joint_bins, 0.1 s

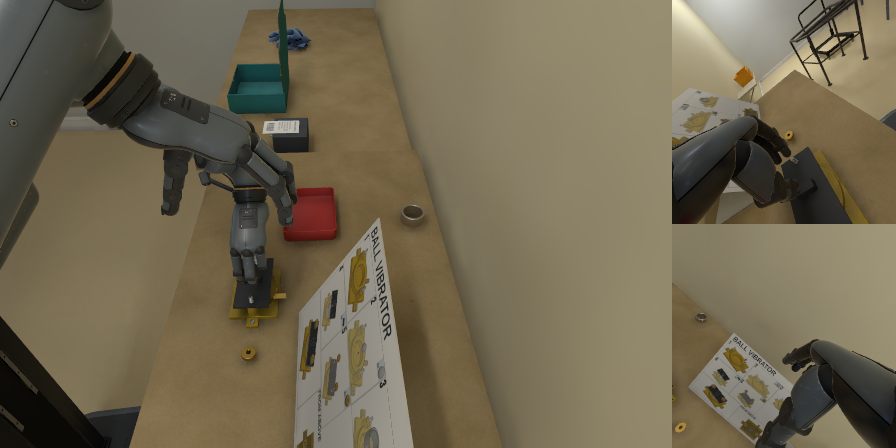R joints 75 73 -30 112 -101 101 -129, 483 -148 474, 0 0 -100, 100 0 0, 96, tips 17 -13 122, 29 106 123, 6 107 125, -18 107 121. L joints 35 61 -50 120 89 -59 -41, 451 92 105, 0 -1 -100, 6 100 -1, 32, tips 17 -22 124, 26 -71 125, 6 -71 124, -13 -40 67. Torso joints 753. Base. Camera 553 -529 778, 9 73 -68, 99 -12 -1

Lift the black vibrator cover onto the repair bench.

128 128 128 128 128 128 128 255 128 128 128 128 128 128 128 128 128 128 128 128 128 130 129 128 130 127 125 86 128 128 128 128 128 128 128 128 128 128 128 128 128 128 128 128
